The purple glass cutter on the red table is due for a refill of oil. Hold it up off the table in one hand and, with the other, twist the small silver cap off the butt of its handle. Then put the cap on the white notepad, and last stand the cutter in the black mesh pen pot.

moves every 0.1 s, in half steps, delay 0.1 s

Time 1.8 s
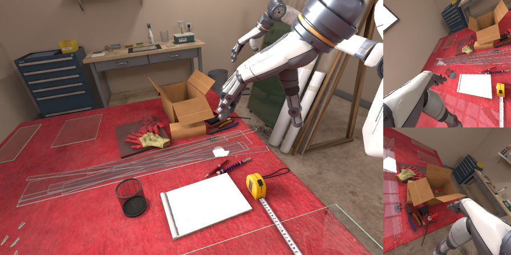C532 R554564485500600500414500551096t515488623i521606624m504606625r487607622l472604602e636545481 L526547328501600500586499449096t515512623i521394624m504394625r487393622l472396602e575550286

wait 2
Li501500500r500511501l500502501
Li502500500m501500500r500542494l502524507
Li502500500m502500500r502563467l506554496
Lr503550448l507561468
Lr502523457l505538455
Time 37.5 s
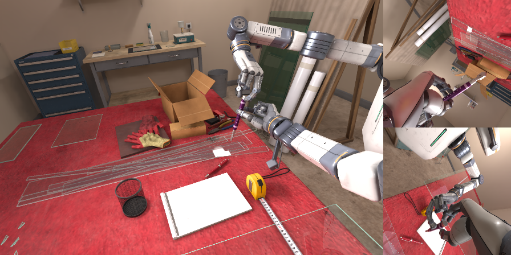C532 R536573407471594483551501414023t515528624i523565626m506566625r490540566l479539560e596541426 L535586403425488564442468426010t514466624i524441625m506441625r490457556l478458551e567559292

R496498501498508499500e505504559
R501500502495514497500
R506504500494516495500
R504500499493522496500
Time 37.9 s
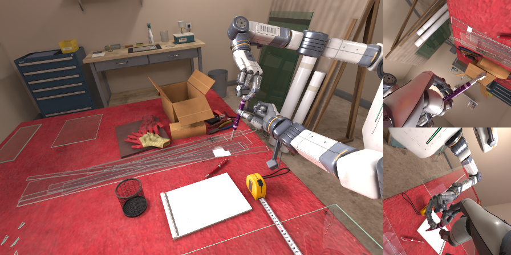C532 R536572408471594484545498411023t515528624i523565626m506566625r490540566l479539560e598542436 L535586403425488564442468426010t514466624i524441625m506441625r490457556l478458551e567558293

R501500498486540494500
R502500499481558491500
R502500501481560491500
R506500500483550493500 L504500501
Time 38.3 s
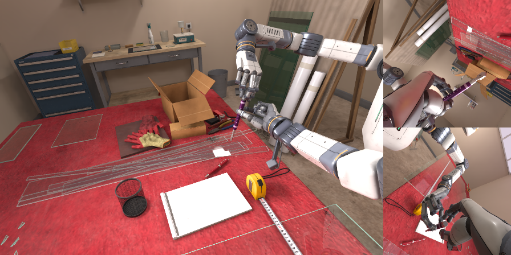C532 R536572408471594484512487402023t515528624i523565626m506566625r490540566l479539560e603546453 L535586403425488565442468426010t514466624i524441625m506441625r490457556l478458551e567558293

R509502502487540491500 L507502502
R509504503488536493500 L507502504
R507504504488536493500e534492536 L507502504
R507502504489536493500 L507502504
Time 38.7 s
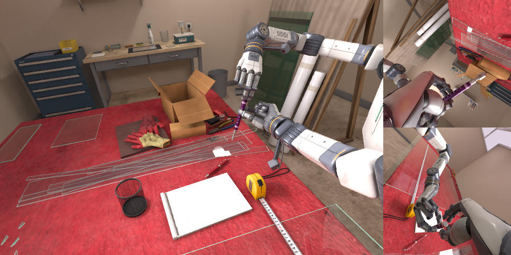C532 R538573408471594483480477405023t515528624i523565626m506566625r490540566l479539560e611549465 L536586404425488564442468426010t514466624i524441625m506441625r490457556l478458551e566558293

R509500503490534495500 L507502504
R509502503488534495500 L507502504
R507502504488536493500 L507502504
R507502504489536493500 L507502504
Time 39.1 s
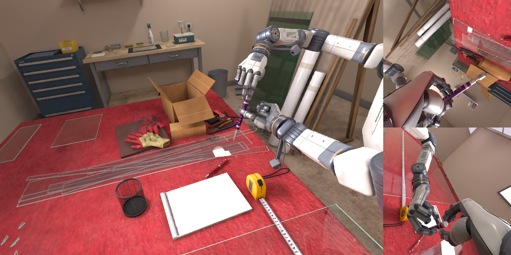C532 R540573409471594483455471416023t515528624i523565626m506566625r490540566l479539560e618546471 L538587405425488564442468426010t514466624i524441625m506441625r490457556l478458551e565557294

R507502504489536493500 L507502504
R509504503488536493500 L509502503
R509502503488536493500 L509502503
R507502504490536495500 L507502504
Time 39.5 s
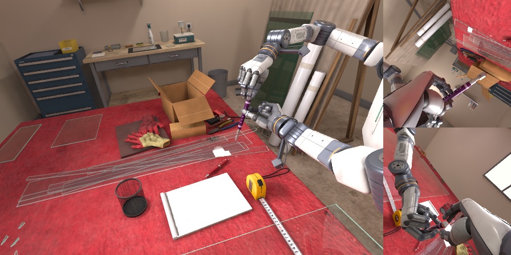C532 R542574410471594483433467434023t515528624i523565626m506566625r490540566l479539560e624540474 L539587406425488564442468426010t514466624i524441625m506441625r490457556l478458551e564557295

R507502504489536493500e520446490 L507502504
R507502504488536493500 L507502504
R507502502488536493500 L507502504
R509504502489536493500 L507504504
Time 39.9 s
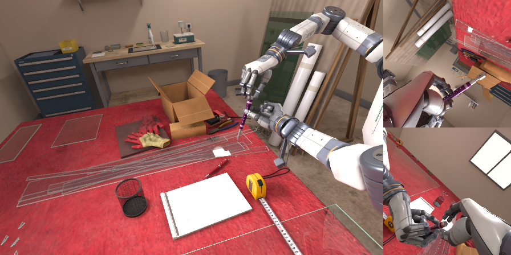C532 R543574411470594483416466457023t515528624i523565626m506566625r490540566l479539560e629530473 L541588407425488564442468425010t514466624i524441625m506441625r490457556l478458551e563557296

R507504504489536493500 L507502504
R507502504488538493500 L507502504
R505500503485544492500e491502497 L507502504
R502500501480566487500e473504485
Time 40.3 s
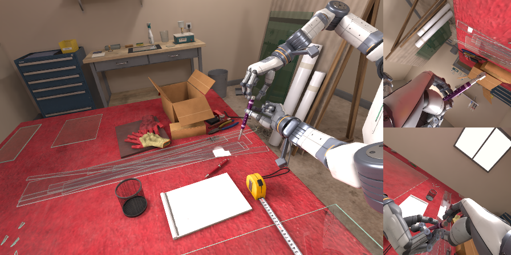C532 R545575412471594484406468485023t515528624i523565626m506566625r490540566l479539560e630525471 L543588407425488564442468426010t514466624i524441625m506441625r490457556l478458551e562557297

R502500499475586485500
R499498498471596486500
R499498498470598484500e450472429 L500498500
R499500498470596482500
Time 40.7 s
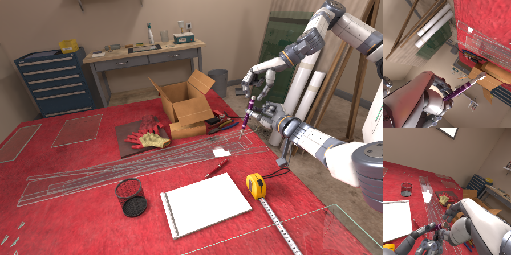C532 R545575412470594483415482550023t515528624i523565626m506566625r490540566l479539560e622524464 L543588408424488564442468425010t514466624i524441625m506441625r490457556l478458551e562556298

R499500498472596483500
R500500500472596483500e457494427
R500500500475582485500
R500500500485546492500
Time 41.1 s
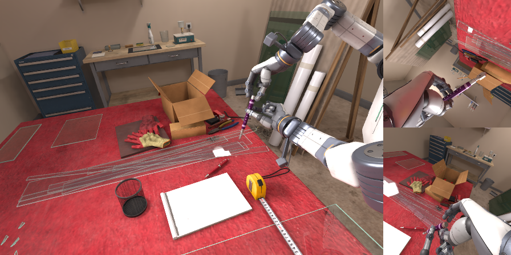C532 R545575411471594484461504592023t515528624i523565626m506566625r490540566l479539560e612521448 L543588408425488564442468425010t514466624i524441625m506441625r490457556l478458551e562557298

hold
hold
hold
hold
hold
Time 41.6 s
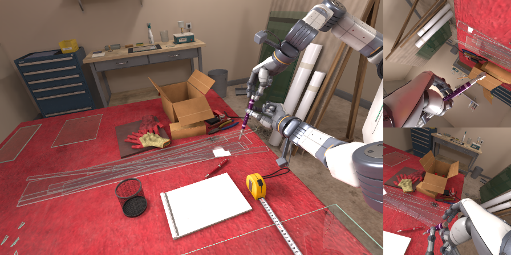C532 R545575411471594483481511597023t515528624i523565626m506566625r490540566l479539560e610522444 L543588408425488564442468426010t514466624i524441625m506441625r490457556l478458551e562557298

R498500501
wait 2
R502496501t500502500i501497499m500498500
R504494501t500505500i501494499m500496500
Ri500495500
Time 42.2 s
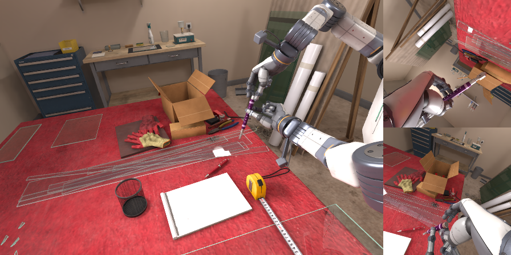C532 R545575411471594483481511597022t515528624i523565625m506565625r490540566l479539560e610522444 L543588408425488564442468425010t514466624i524441625m506441625r490457556l478458551e562557298

Rt500504500i500496500m500496500
Rt500504500i500496500m500496500
R501500502502494501500t500504500i500495500m500496500
R501500502512460507500t500504500m500496500
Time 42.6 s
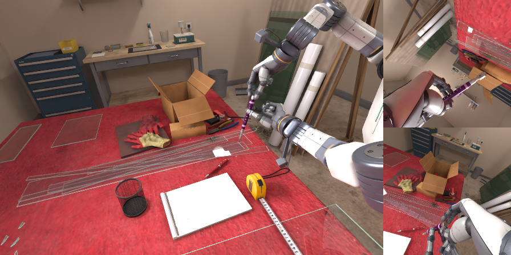C532 R545574411471594483481511597011t515534624i524559625m506560625r490540566l479539560e610521444 L543588408425488564442468426010t514466624i524441625m506441625r490457556l478458551e562557298

R501500502523424514500t500499500i500499500m500498500
R502500501528406517500t500505498i499499499e545498566
R502502499530404516500t501510497i499497499m500498499r500500498l500500498
R500500500530404516500t501513496i499495498m499496498r500500497l501500497
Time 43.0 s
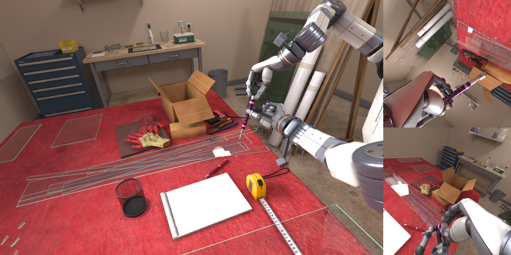C532 R545574412471594483437494578009t515534625i524557625m507558625r490540566l479539560e616521454 L543588408425488565442467426010t514466624i524441625m506440625r490457556l478458551e562557298

R500500500530404516500r500500497e550528571
R501502502530404516500i499494498m500494497r500500497l501501497
R502502499528406517500t500510497r500500497e545520547
R501500502523422514500m500495498r500500497l500500498
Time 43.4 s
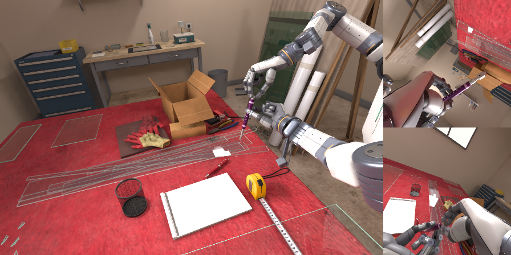C532 R546574412471594484405473513006t516536624i524556625m506558625r490540562l479540556e627526469 L543588408425488564442468426010t514466624i524441625m506440625r490457556l478458551e562557298

R499500502518442511500r500500497l500500498
R498500501515450508500
R498500501515452508500r500501497l500501498
R498500501516450510500e487560520
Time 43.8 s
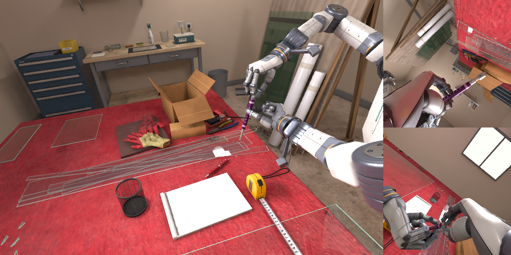C532 R546574412471594483414467462006t516536624i524556625m506558625r490540559l479540554e631529473 L543588408425488564442468426010t514466624i524441625m506440625r490457556l478458551e562556298

R500500500517448509500e477584521
R501500502517446509500r499501499l500501498
R500500500518442511500
R499500498520432513500
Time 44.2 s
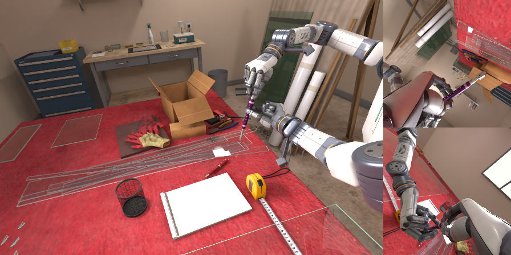C532 R545574412471594483433468434006t515536624i524556625m506558625r490541557l478541552e627543477 L543588408425488564442468426010t514466624i524441625m506440625r490457556l478458551e562556298

R500500500523424514500r500502499
R498500501527416515500e440512453
R498500501530406518500
R498500501530402518500
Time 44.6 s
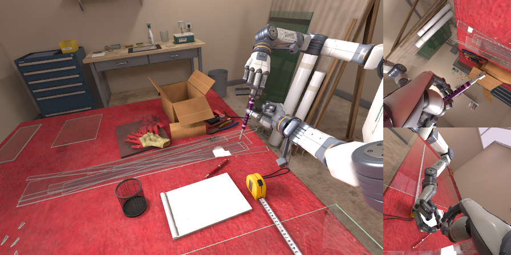C532 R545574412471594483487479403006t515536624i524556625m506558625r490543556l478542551e617550471 L543588408424488564442468425010t514466624i524441625m506441625r490457556l478458551e562557298

R500500500530406516500
R502496499522436512500e460470435
R502492501510474505500
R504486505
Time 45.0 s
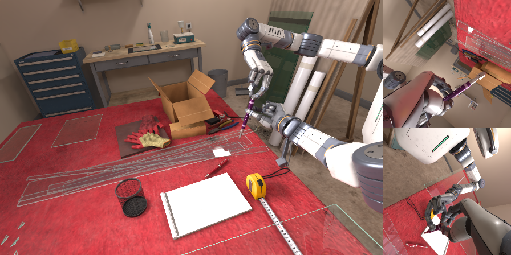C532 R545574412471594482550499413006t515536624i524556625m506558625r490543556l478542550e604546455 L543588407424488564442468425010t514466624i524441625m506441625r490457556l478458551e562557298

R506482507
R506474507
R508470506
R507480504
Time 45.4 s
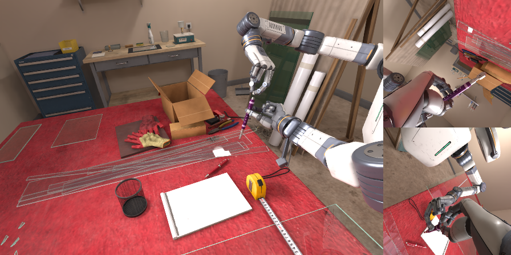C532 R547570413471594483551500414006t515536624i524556625m506558625r490543556l478542550e604544454 L543588408425488564442468425010t514466624i524441625m506441625r490457556l478458551e562556298

hold
hold
R500500500494520495500 L481500491501496498500
R500500500487544491500 L461498482501490496500
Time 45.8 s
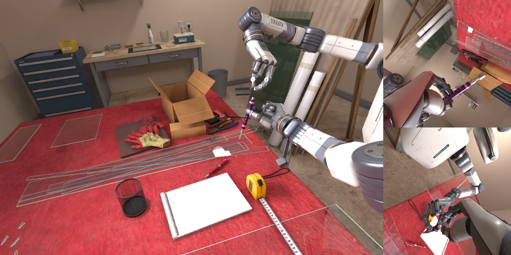C532 R547567413471594483551500414006t515536624i524556625m506558625r490543556l478542550e605543454 L543588408425488564442468426010t514466624i524441625m506441625r490457556l478458551e562556298

R500500500480568489500e547514567 L440498474502484491500
R500500500475582487500 L426498470503482489500
R500500500475578487500 L430498469505484488500
R495500497477568486500 L433498470505484488500
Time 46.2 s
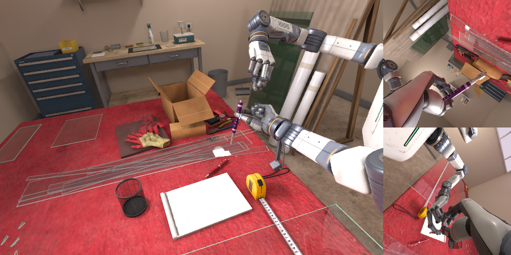C532 R547567413471594484507485401006t515536624i524556625m506558625r490543556l478542550e614546467 L531588402418492556448472420010t514466624i524441625m506441625r490457556l478458551e565557294

R478500488481550485500 L423500467502480487500
R458502477485536486500e485484484 L411498460504476486500
R450514473489530484500e471488473 L404496458506476486500
R452524473491528484500e473496473 L404498458507476488500
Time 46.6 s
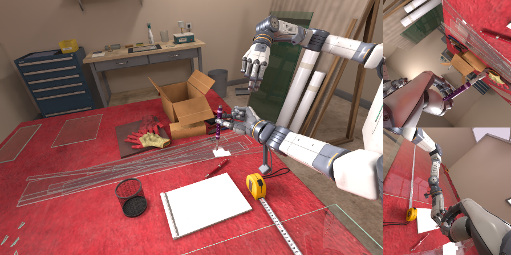C532 R543567411475595482466473410006t515536624i524556625m506558625r490543556l478542550e618545470 L513588394410499543458479412010t514466624i524441625m506441625r490457556l478458551e566557293

R455538474491528484500 L404498460505476488500
R456546471491530484500 L404498460504474486500
R460558470491530484500 L404496460507474488500
R462566470491530484500 L404498460507474489500
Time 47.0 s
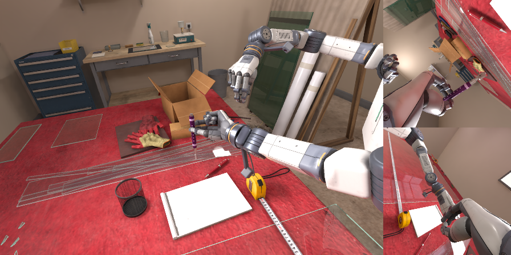C532 R533575405483596480443473422006t515536624i524556625m506558625r490543556l478542550e611546464 L491588384404507526474487404010t514466624i524441625m506441625r490457556l478458551e564556295

R461576468493530483500 L402500458505474490500
R463586467493528483500e470518461 L404498460505474490500
R467592468493528483500 L407498461505474490500
R470594469495528485500 L407498461505476490500
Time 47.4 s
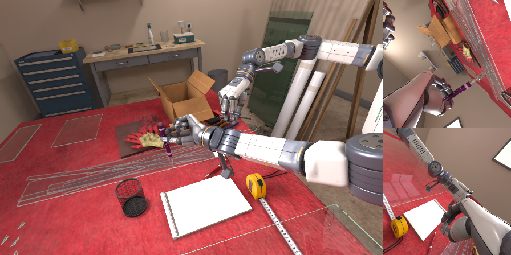C532 R525592397491597477425478438006t515536624i524556625m506558625r490543556l478542550e605550456 L470588375401514507492493401010t514466624i524441625m506441625r490457556l478458551e559555302

R472598469497528484500 L412498464505476490500
R476600470498526486500 L416500464506476492500
R479598471496524487500e481576449 L419498468505478494500
R479598473496522487500e487590443 L424498470505480494500
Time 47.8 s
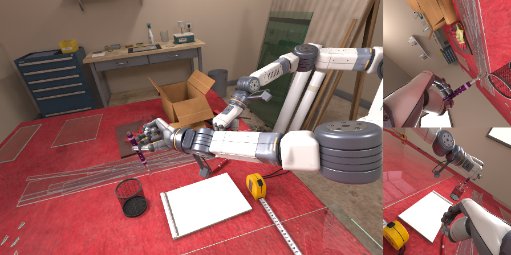C532 R519613390498597475411487456006t515536624i524556625m506558625r490543556l478542550e599558446 L450588366403521490510497401010t514466624i524441625m506441625r490457556l478458551e553556312

R483586478499520490500e494572443 L436500475503484495500
R490568480500516492500e497554449 L452502479501486496500
R495536489501508496500 L476504488501492498500
hold
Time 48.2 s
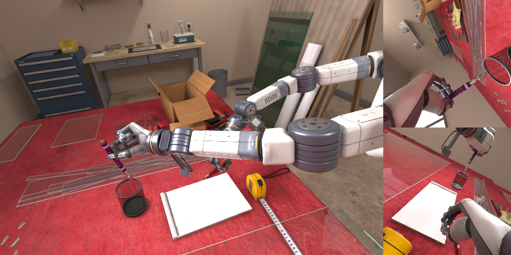C532 R516632385503596472405494469006t515536624i524556625m506558625r490543556l478542550e597574434 L436588359406525478523499403010t514466624i524441625m506441625r490457556l478458551e548562325

Li498509497m500507497
hold
R501500502
L500500500
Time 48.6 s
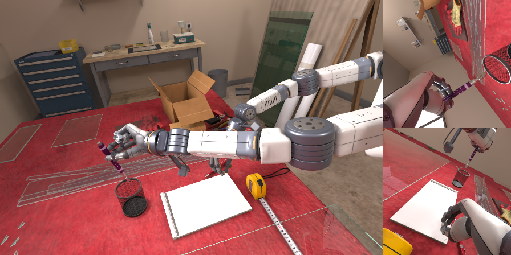C532 R516633385503596473405495470006t515536624i524556625m506558625r490543556l478542550e597575432 L435588359406526477524499403010t514466624i523441625m506441625r490457556l478458551e548563326

R500508500
R500522500
R499528498
R500526500
